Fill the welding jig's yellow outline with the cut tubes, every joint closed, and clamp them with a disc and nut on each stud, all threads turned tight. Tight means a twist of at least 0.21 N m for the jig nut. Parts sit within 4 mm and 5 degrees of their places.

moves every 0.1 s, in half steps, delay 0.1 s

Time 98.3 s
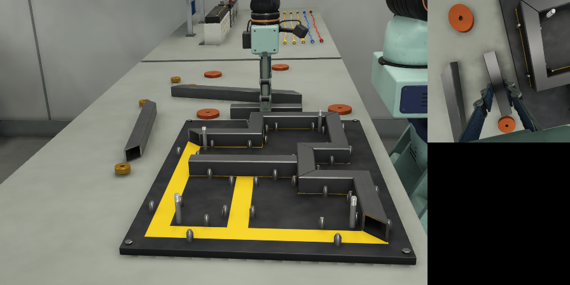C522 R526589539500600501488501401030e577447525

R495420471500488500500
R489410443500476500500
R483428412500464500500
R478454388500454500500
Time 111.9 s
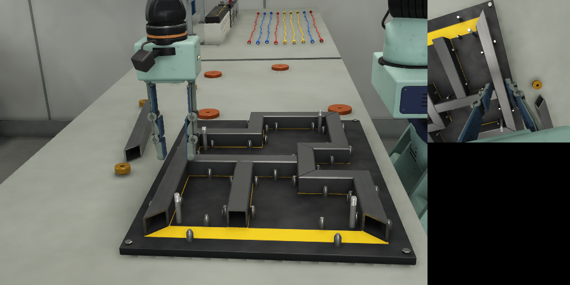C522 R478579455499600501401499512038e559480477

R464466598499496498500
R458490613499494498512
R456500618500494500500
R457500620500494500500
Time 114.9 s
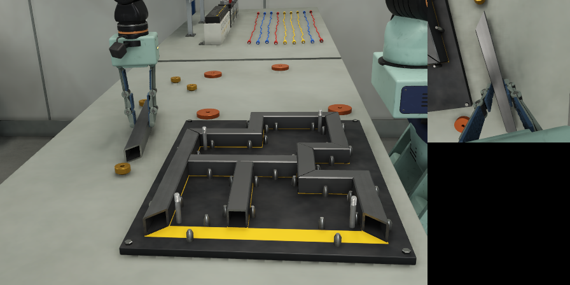C522 R455591520499600501400499500030e535486505

R502440495500498500500
R511410472501490502500
R528400444501480502500
R544422413500470500500
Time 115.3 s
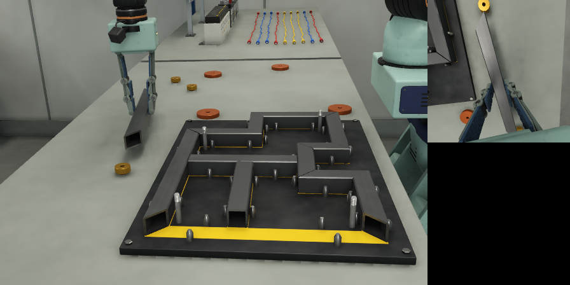C522 R457578516499600501400499495030e542477503

R554454393499462498500e555462459
R557478382499458498500
R559490381500458500500
R559494381498458501500
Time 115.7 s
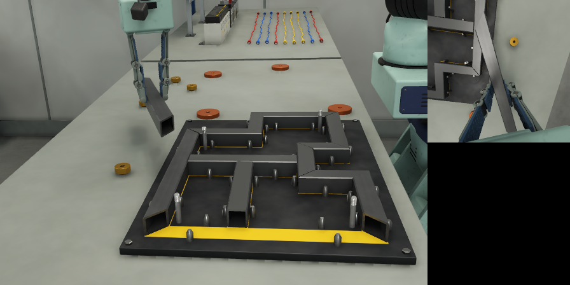C522 R469570492499600501406499466030e554470494

R558494379497458499500
R560494378499458498500
R559496381499458498500
R559496381499458498500
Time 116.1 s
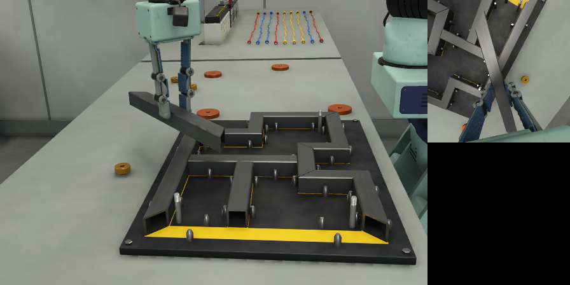C522 R482570466499600501422500437030e562468487

R561494380497458499500
R560496378497458499500
R557496382498458501500
R559496381498458501500e521522453
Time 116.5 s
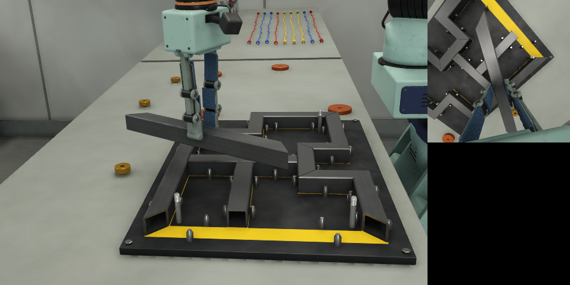C522 R495570439499600500447500415030e567470480

R561494380500458500500e519530453
R559498386500460500500
R554502393497462499500
R539514422497472499500
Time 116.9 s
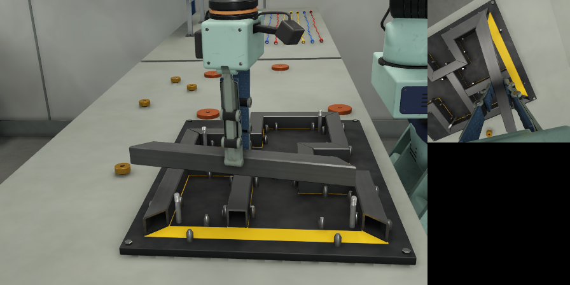C522 R508571413499600501476500403030e571478470

R521524453498484501500
R508516480498492501500
hold
R499494503
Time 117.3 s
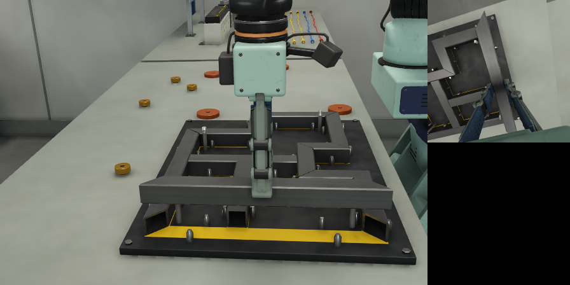C522 R512575403499600500488500401030e571482467

hold
hold
hold
R501492502
hold
